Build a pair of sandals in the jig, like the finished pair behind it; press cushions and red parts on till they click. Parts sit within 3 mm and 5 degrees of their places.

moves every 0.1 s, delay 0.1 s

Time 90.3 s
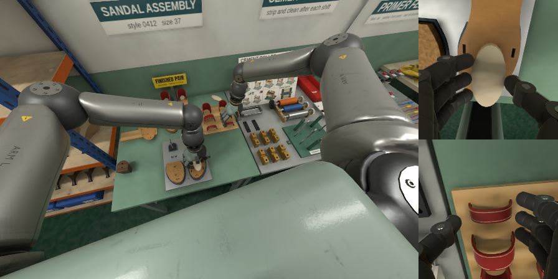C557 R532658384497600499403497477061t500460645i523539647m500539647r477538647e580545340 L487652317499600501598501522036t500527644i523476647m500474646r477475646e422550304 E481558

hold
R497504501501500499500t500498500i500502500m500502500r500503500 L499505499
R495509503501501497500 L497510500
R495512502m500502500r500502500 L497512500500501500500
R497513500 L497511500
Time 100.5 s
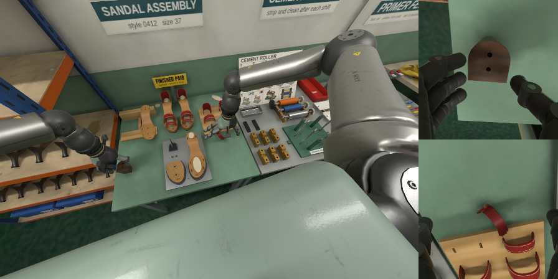C557 R521651356498600500400498492126t500426645i523602630m500573647r477601631e584542339 L397652313500600500598500521049t500535645i523467647m500467647r477468646e365542257 E481558

R498492502505473493500t500510499m500490499e481487505
R497494503505468491500t500509499m500489499
R497496503504466489500t500508499m500489499
R498499503503467488500t500506500m500489500
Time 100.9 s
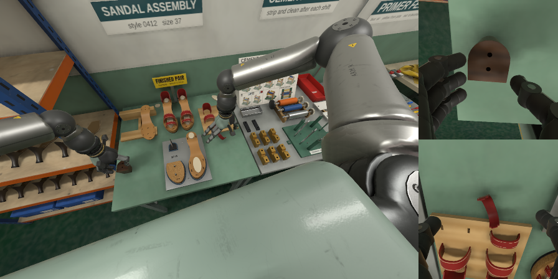C557 R520647357506599508411509455106t500437645i523602629m500560647r477602629e577537341 L397652313500600500598500521049t500535645i523467647m500467647r477468646e365542257 E481558

R498500504502467488500t500506500m500494501
R498500504501468487500t500507500m500494501e467493504
R497500503501469487500t500508499m500495500e464492502
R498501503500469486500t500509500
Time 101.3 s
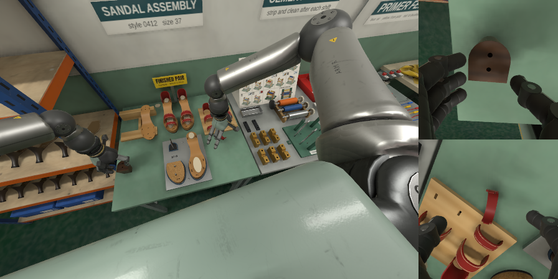C557 R519648359518597517446524419089t500443645i523602629m500551647r477602629e565535343 L397653313500600500598500521049t500535645i523467647m500467647r477468646e365542257 E481558

R498503503499469484500t500502500i500500501m500493500r500499501
R498503503499471484500t500515500i500496503m500472496r500495504
R498504502497471484500t500498500i500500501m500499500r500501500
R499504503497472483500t500501500m500506500
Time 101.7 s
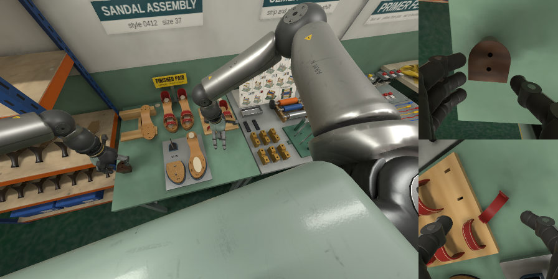C557 R518648361529592527494530405072t500450645i523602629m500540646r477601630e550533343 L397652313500600500598500521049t500535645i523467647m500467647r477468646e366542257 E481558

R498506503496473483500t500501499i500503497m500511501
R498507503496475483500t500500499i500504497m500507500r500501499
R499508503495476482500
R499510502496479484500t500499500m500503500e467510492
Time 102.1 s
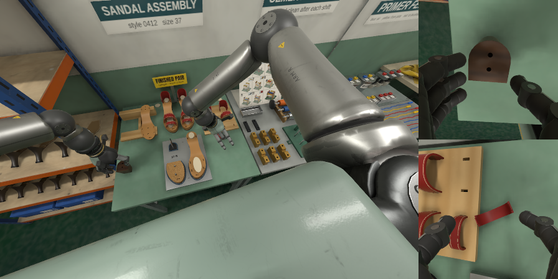C557 R518651363539585536539520410072t500453645i523600632m500543647r477603629e537535342 L397652313500600500598500521049t500535645i523467647m500467647r477468646e366542257 E481558

R499511501497485488500e474510493
R500509501498491493500e485511496
R501505499499496497500
hold
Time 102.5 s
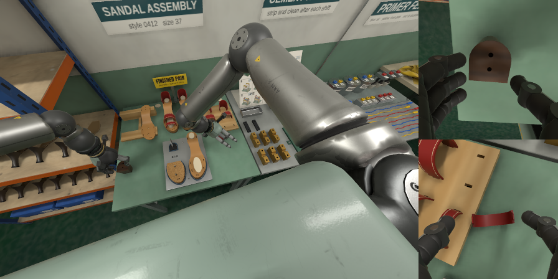C557 R517656364545579542562506422076t500452645i523603629m500546647r477602629e526540339 L397653313500600500598500521049t500535645i523467647m500467647r477468646e366542258 E481558

hold
hold
hold
hold
R503499500
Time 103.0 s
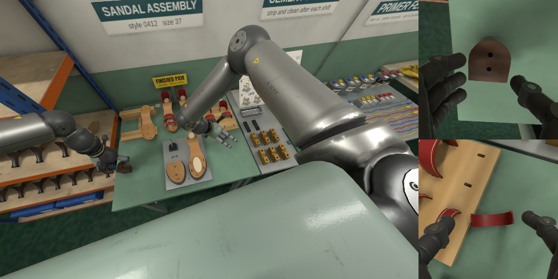C557 R517656364545579542563505422076t500452645i523603629m500546647r477602629e526540339 L397653313500600500598500521049t500535645i523467647m500467647r477468646e366542258 E481558

hold
hold
R501500499
hold
R501501499
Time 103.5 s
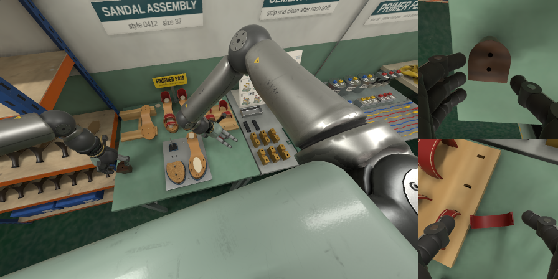C557 R517656364545579542563505422076t500452645i523603629m500546647r477602629e526540339 L397653313500600500598500521049t500535645i523467647m500467647r477468646e366542257 E481558

R501507499500500502500
R501514498501499503500
R502518498
R502519498
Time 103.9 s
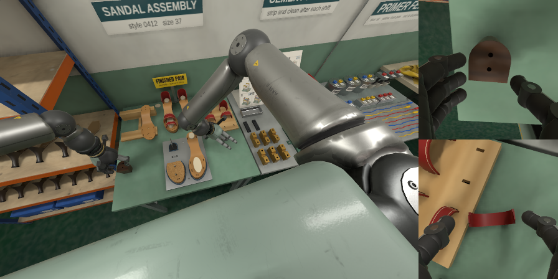C557 R517661364543579543563508423076t500452645i523603629m500546647r477602629e526542340 L397653313500600500598500521049t500535645i523467647m500467647r477468646e366542258 E481558

R501516499
R501512499e503515501
R501506499e503509501
hold
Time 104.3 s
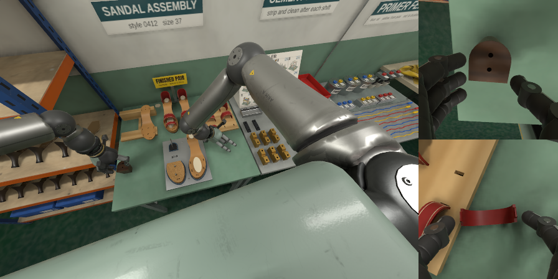C557 R517667364543579543563508423076t500452645i523603629m500546647r477602629e526549339 L397652313500600500598500521049t500535645i523467647m500467647r477468646e366542257 E481558

hold
hold
R501501500t500502500m500498500
R502502500t500505500m500495500
hold
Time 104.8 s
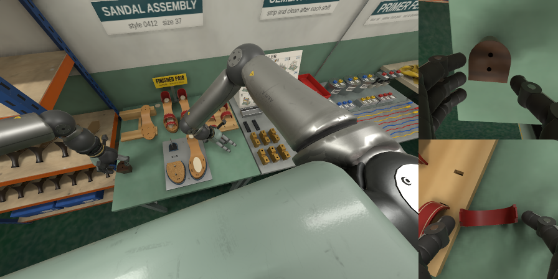C557 R517667364543579543563508423075t500453645i523603629m500545647r477602629e526550340 L397652313500600500598500521049t500535645i523467647m500467647r477468646e366542257 E481558

Rt500505500m500495500
Rt500505500m500495500
R501499499t500505500m500495500
Rt500505500
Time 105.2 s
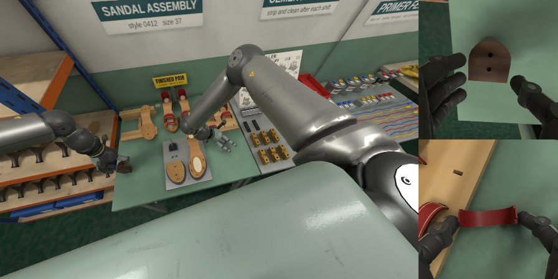C557 R517668364543579543563508423063t500458645i523603629m500539647r477602629e526550339 L397652313500600500598500521049t500535645i523467647m500467647r477468646e366542257 E481558

Ri500499501m500495500r500499501
Rt500507499i500494505m500488498r500496504
Rt500511499m500482497r500494505
R501498499i500494505r500494505
R501495499t500512498i500494505r500494505
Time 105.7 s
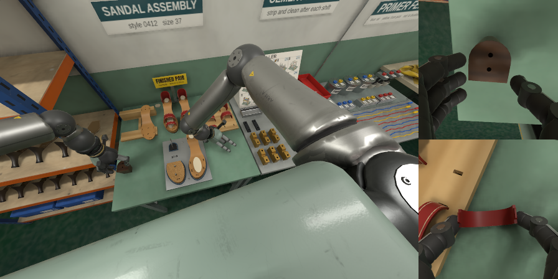C557 R517668364543579543563508423057t500461645i523599632m500536646r477600632e526550339 L397652313500600500598500521049t500535645i523467647m500467647r477468646e366542257 E481558

R501487499t500510499i500494505m500487498r500494505
R502480499498499500500t500508499i500493505m500489499r500493505
R504482499493497500500t500506499i500493504m500491499
R506489497488494499500t500505499i500497502m500492499r500498501
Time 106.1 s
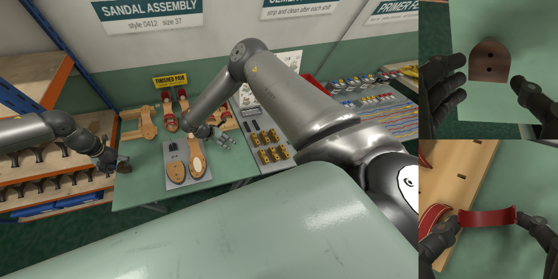C557 R517663364543580542564507423057t500461645i523593638m500536646r477593638e528546340 L397652313500600500598500521049t500535645i523467647m500467647r477468646e366542257 E481558

R507494496486492499500i500498501m500493499r500498501e522491506
R506496496485491499500i500497501e527499507
R506497496485491500500t500506500i500498501m500491499r500497501
R507498496485491500500t500507499i500497502m500490498r500497502
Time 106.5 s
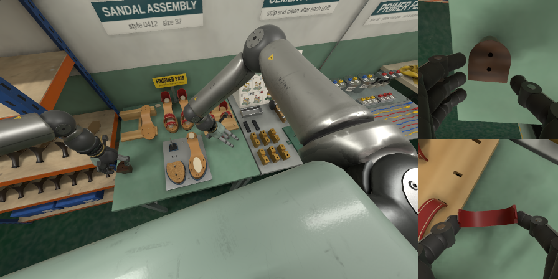C557 R519660362540586531572492431058t500461645i523587640m500537647r477589640e537542343 L397653313500600500598500521049t500535645i523467647m500467647r477468646e366542258 E481558

R506498496485491501500i500495503m500489498r500495502e521499503
R506499496485491501500r500494503e522505503
R507499496486490502500i500497501m500490499e519502502
R507499496486490502500e514498501
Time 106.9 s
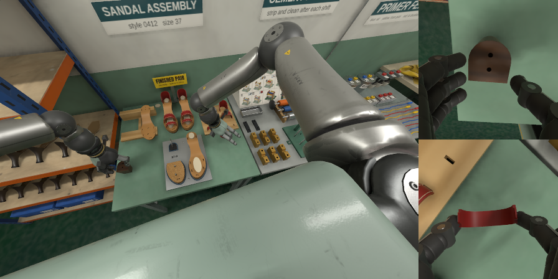C557 R521659360536592516580478445057t500461645i523583643m500536646r477583642e547541344 L397653313500600500598500521049t500535645i523467647m500467647r477468646e366542257 E481558

R507499496486490502500t500506500i500499500m500491499e514501501
R506499496486490503500i500501500e515506501
R506500496486490503500r500501500e515508501
R507501496485490504500e511509500
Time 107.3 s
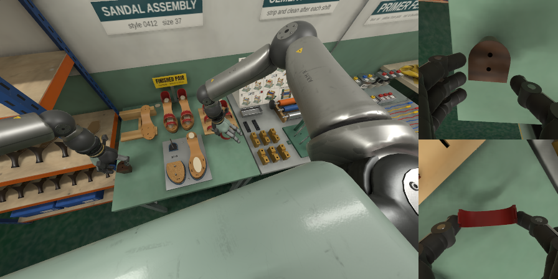C557 R523659359531595501589472463058t500461645i523582643m500536647r477581643e554541344 L397652313500600500598500521049t500535645i523467647m500467647r477468646e366542257 E481558

R507500496486490504500t500506499
R506500496487490505500
R506501495487490505500
R506501496486489506500e505507501
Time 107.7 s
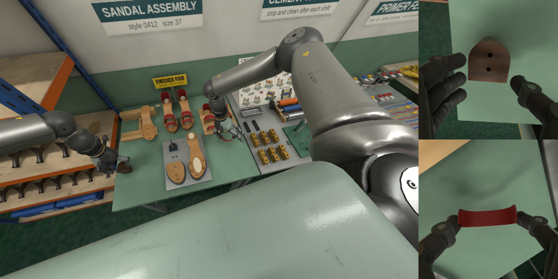C557 R526660357526596486595472483057t500461645i523583643m500536647r477582643e559543344 L397653313500600500598500521049t500535645i523467647m500467647r477468646e366543257 E481558

R507501496487489506500i500501499r500501499e506512500
R507501495487490506500e504513501
R506501496487491507500e499509501
R507503496487490508500e496507500
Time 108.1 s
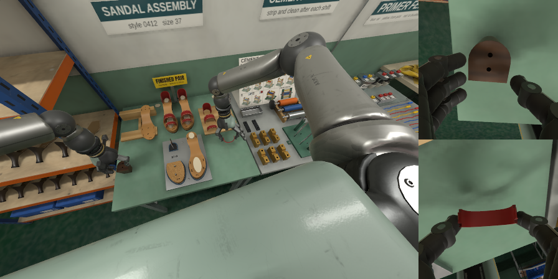C557 R528660355521593471598479504057t500461645i523583643m500536647r477583643e562546344 L397652313500600500598500521049t500535645i523467647m500467647r477468646e365542257 E481558

R506503496488490508500
R505503496488491508500
R505505496489492507500
R505507496491493506500
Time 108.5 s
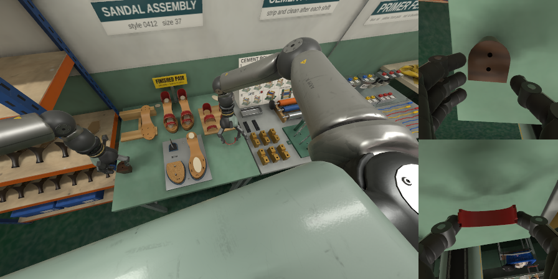C557 R530662353515588456598494521057t500461645i523584642m500536647r477583642e560549344 L397653313500600500598500521049t500535645i523467647m500467647r477468646e365542257 E481558

R504505497495495504500
hold
hold
hold
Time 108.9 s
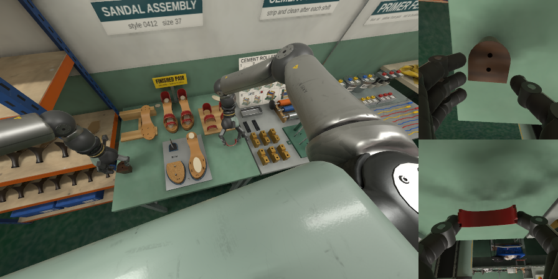C557 R531664352513585450596502528057t500461645i523584642m500536647r477583642e558551344 L397653313500600500598500521049t500535645i523467647m500467647r477468646e366542257 E481558

R500505499500501501500
R499510499499502502500
R500510498
R501507499500500501500
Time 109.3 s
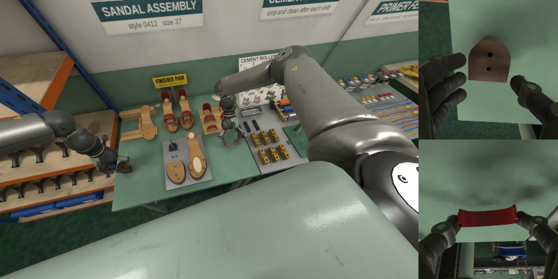C557 R531666352511585449596503527057t500461645i523584642m500536647r477583642e558553344 L397653313500600500598500521049t500535645i523467647m500467647r477468646e365542257 E481558

hold
hold
R501500498
hold
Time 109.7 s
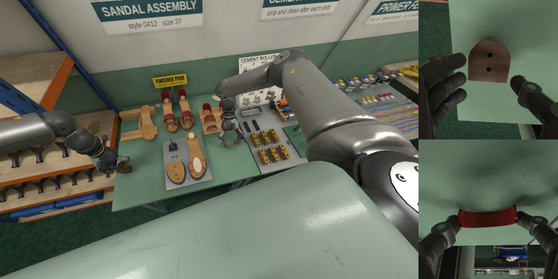C557 R531668353511585449596504527057t500461645i523584642m500536647r477583642e558555344 L397653313500600500598500521049t500535645i523467647m500467647r477468646e366542257 E481558

Rt500504499m500494499
Rt500501500m500498500
R501499499t500499500m500501500
hold
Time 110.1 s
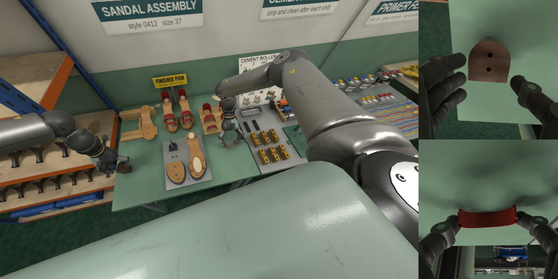C557 R531668352511585449596504527059t500461645i523584642m500537646r477583642e558555344 L397653313500600500598500521049t500535645i523467647m500467647r477468646e365542257 E481558

Rt500499500m500501500
Rt500499500m500501500
Rt500497500m500503500
Rt500493500i500506496m500507500r500506496
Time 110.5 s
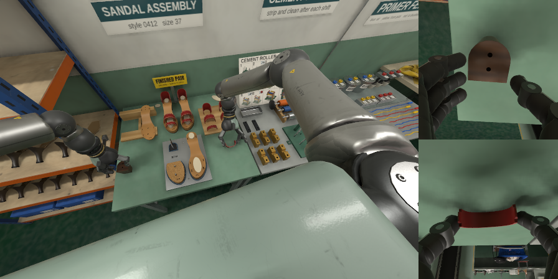C557 R531668353511585449596504527061t500459645i523584642m500538647r477583642e558555344 L397653313500600500598500521049t500535645i523467647m500467647r477468646e365542257 E481558

R500498498i500512492m500507500r500512493
R500489498i500515490r500515490
R501480499501501500500i500513491r500513491
R501476499502504498500
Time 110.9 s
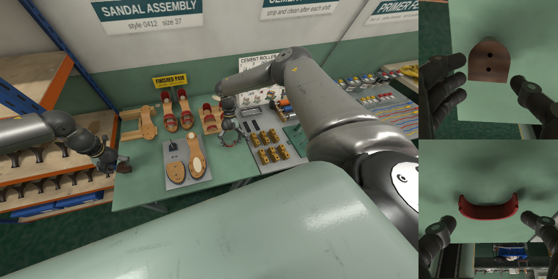C557 R531665352511585449596504526074t500453645i523596634m500545647r477595635e558554344 L397653313500600500598500521049t500535645i523467647m500467647r477468646e366542257 E481558

R501478498504508496500i500504496r500505496
R501483498508516494500i500502498
R502488497512523491500
R502492497514526491500
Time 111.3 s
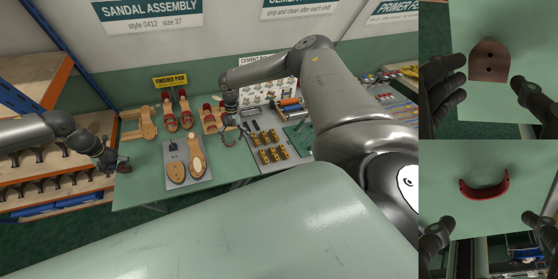C557 R531657352508589455599495509075t500453645i523601630m500545647r477602630e567547344 L397653313500600500598500521049t500535645i523467647m500467647r477468646e366542257 E481558

R501494497514528492500
R501495497514530493500i500501500
R501495497514530494500
R501496497514531495500
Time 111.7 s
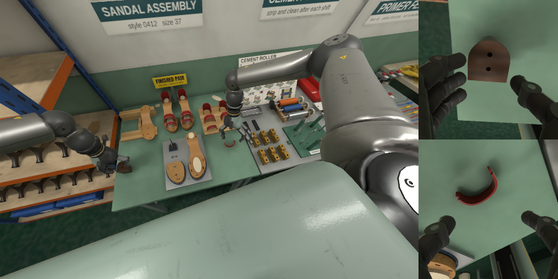C557 R531655352504596472593486465075t500453645i523603629m500545647r477602629e580545341 L397653313500600500598500521049t500535645i523467647m500467647r477468646e365542257 E481558

R501496496513532497500
R501497496513533499500i500501499
R501498497513533500500
R501499497512533502500
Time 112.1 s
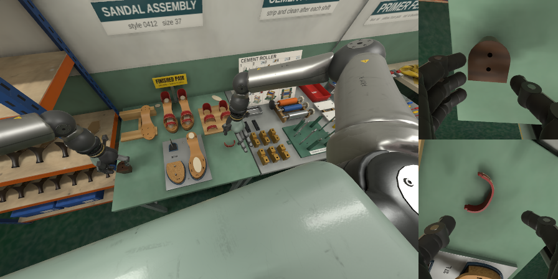C557 R531653351499600491564494424075t500453645i523601631m500545647r477602629e592546337 L397653313500600500598500521049t500535645i523467647m500467647r477468646e365542257 E481558

R501499496512532504500
R501498496512533505500
R502499496511532506500
R501500497511532508500e515506491
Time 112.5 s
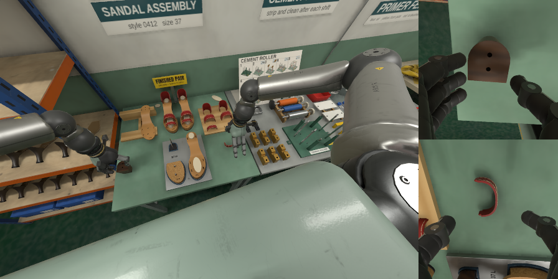C557 R531653351494599510521511403075t500453645i523601631m500545647r477602629e600549332 L397653313500600500598500521049t500535645i523467647m500467647r477468646e365542258 E481558

R501500497511531510500
R502500497510530511500
R502501496510530512500
R501502497509528514500e514509489
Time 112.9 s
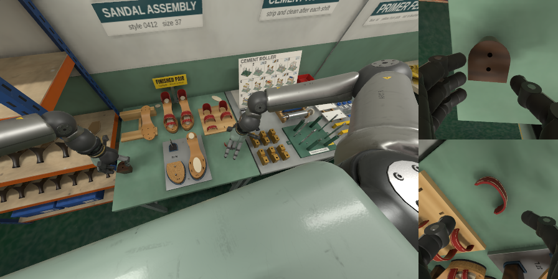C557 R532654350488595529473525407075t500453645i523601631m500545647r477602630e607553327 L397653313500600500598500521049t500535645i523467647m500467647r477468646e365543258 E481558

R501502497509527515500
R501502497509526515500
R501503496508525516500
R501504496508524518500
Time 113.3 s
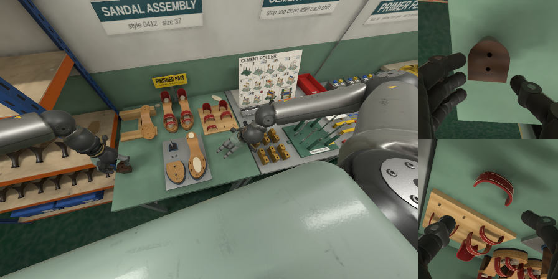C557 R532654350484587547432525431075t500453645i523601631m500545647r477602630e613557322 L397652313500600500598500521049t500535645i523467647m500467647r477468646e365542258 E481558

R501504496507522518500
R501505496506519516500e514518480
R500505497506515515500e509521483
R501506498505513513500e503521489
